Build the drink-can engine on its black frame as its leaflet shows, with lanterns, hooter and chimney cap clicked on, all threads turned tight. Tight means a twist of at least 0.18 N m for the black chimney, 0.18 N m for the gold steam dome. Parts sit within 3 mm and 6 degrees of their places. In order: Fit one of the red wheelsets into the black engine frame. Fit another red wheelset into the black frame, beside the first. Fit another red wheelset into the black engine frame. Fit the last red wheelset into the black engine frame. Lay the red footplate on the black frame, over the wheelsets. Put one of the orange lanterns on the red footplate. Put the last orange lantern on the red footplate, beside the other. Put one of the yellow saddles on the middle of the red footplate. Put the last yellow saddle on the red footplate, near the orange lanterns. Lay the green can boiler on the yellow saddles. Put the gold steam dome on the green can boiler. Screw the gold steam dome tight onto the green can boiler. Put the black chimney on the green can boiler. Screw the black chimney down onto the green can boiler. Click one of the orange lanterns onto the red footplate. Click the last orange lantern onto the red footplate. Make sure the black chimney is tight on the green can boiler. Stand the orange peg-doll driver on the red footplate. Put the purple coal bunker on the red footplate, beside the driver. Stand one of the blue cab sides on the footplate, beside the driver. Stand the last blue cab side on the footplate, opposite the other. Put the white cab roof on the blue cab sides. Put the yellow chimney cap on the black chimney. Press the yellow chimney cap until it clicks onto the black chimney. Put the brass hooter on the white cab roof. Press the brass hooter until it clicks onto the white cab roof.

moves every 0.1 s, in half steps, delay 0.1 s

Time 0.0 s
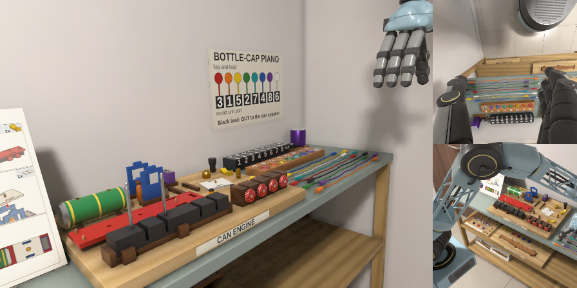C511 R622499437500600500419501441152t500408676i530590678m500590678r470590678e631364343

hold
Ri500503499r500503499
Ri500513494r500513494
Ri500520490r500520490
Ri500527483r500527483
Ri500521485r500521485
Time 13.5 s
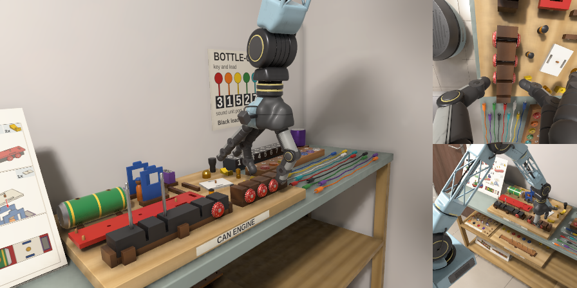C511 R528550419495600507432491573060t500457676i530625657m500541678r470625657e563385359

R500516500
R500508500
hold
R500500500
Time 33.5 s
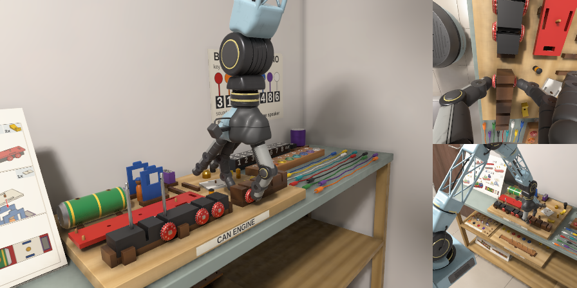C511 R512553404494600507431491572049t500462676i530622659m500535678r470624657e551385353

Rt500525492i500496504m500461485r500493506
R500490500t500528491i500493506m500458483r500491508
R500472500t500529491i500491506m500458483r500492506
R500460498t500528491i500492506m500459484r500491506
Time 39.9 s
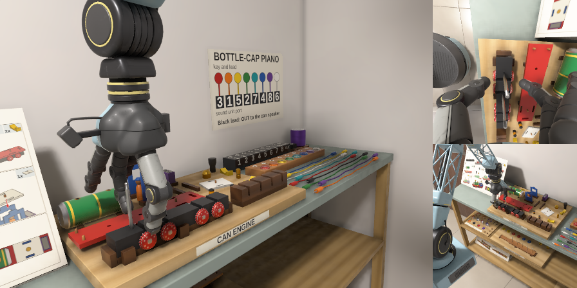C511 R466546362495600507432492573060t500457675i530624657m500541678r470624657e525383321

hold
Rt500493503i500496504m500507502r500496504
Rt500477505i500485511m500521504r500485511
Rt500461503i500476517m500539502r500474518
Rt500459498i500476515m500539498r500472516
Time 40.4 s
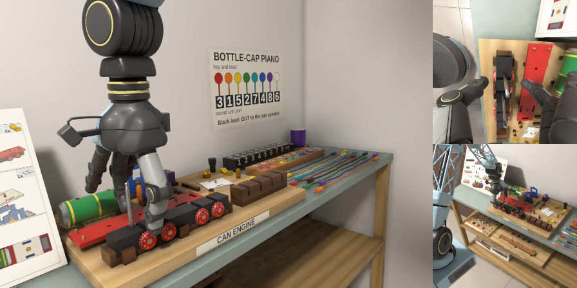C511 R466546362495600507432492573076t500449678i530619662m500549681r470619662e525383321

Rt500472496i500480510m500524497r500480510
Rm500514496
Rt500492497m500506498
Rt500496499
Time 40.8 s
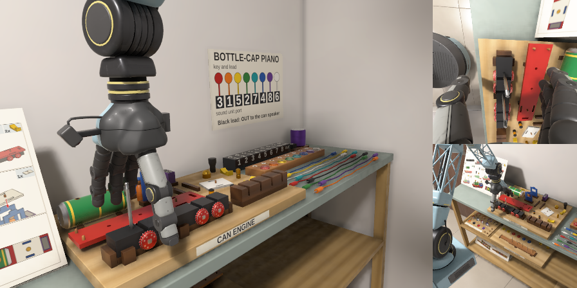C511 R466546362495600507432492573152t500411677i530592677m500587679r470592677e525383321

R500496502t500499499i500497501m500499500r500497501
R495476510t500504499i500494500m500495500r500494500
R488454521t500508500i500491500m500491500r500491500
R481438534496500496500t500509500i500490500m500490500r500490500
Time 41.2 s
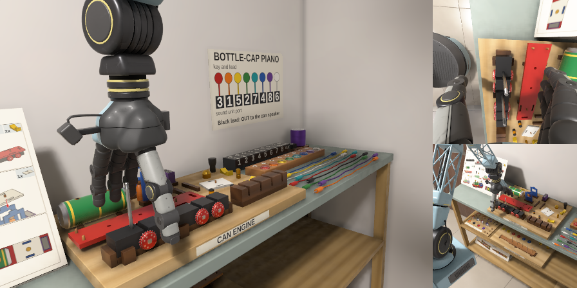C511 R465544363495600507432492573152t500410676i530588678m500587678r470588678e526382321

R476434546494498495500t500510500i500490500m500490500r500490500e513494513
R471434557494498495500t500509500i500490500m500490500r500490500e509500517
R469436559494498497500t500507500i500490500m500490500r500490500e508506521
R467440563t500506500i500490500m500489500r500490500e504512524
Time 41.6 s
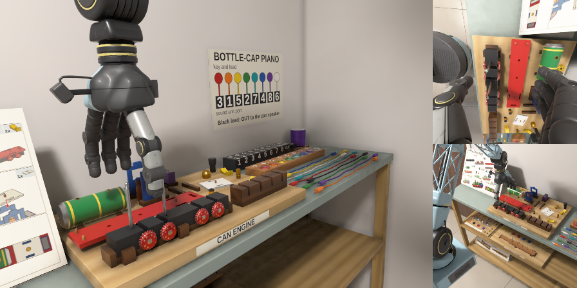C511 R460530372498600503432496573129t500422677i530574678m500574679r470574678e529380323

R467446567t500506499i500489500m500489500r500489500
R469456563t500507499i500489500m500489500r500489500
R477468558t500508499i500489500m500489500r500489500
R490488545t500509500i500489500m500489500r500489500
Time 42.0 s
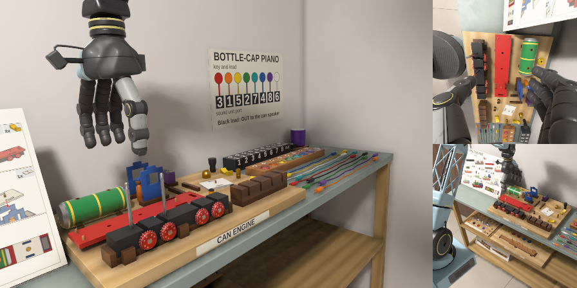C511 R453518385498600501431498573108t500429676i530561678m500560678r470561678e530383328

R502508528t500510500i500489500m500489500r500489500
R517532507t500510500i500489500m500489500r500488500
R525550490t500510500i500495500m500495500r500495500
R530566479t500510500i500495500m500495500r500495500
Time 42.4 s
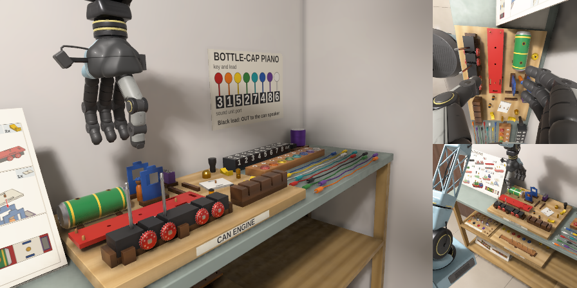C511 R453519391499600501431498573085t500439676i530548678m500547678r470548678e529386331

R530572475t500510500
R522568480t500510500i500497500
R515556487t500506499i500496499m500496499r500495499
R507546493t500500499i500499500m500500499r500499500
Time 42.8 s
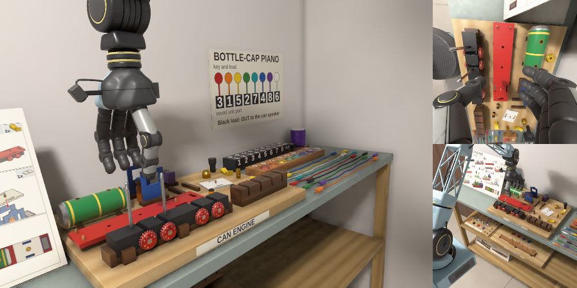C511 R459534387498600502431498573069t500450676i530544678m500543678r470543678e527388332

R504536496t500502500
R502520498t500503500
hold
hold
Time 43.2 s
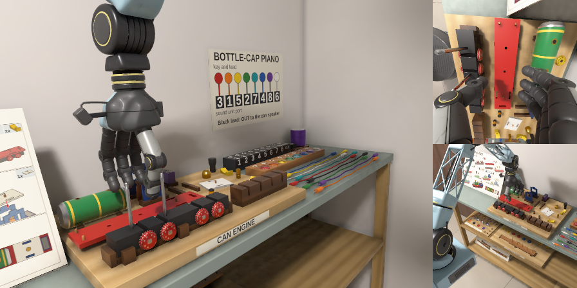C511 R460542386499600502431498573066t500453676i530543678m500542678r470542678e525392334

hold
R502518500
R502534500
R502542502
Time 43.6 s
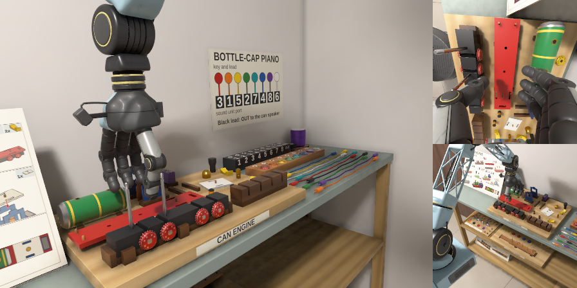C511 R460543386498600502431498572064t500455676i530543678m500543678r470542678e525392334

R500540500
R502540500
R500538500502500500500
R500530500
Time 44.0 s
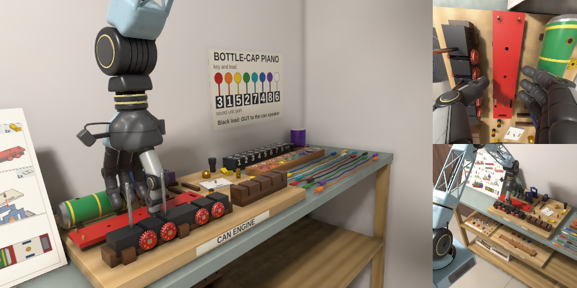C511 R460552386499600501431498572064t500455676i530543678m500543678r470542678e522398337

R500520500
R502510500
Rt500500501
hold
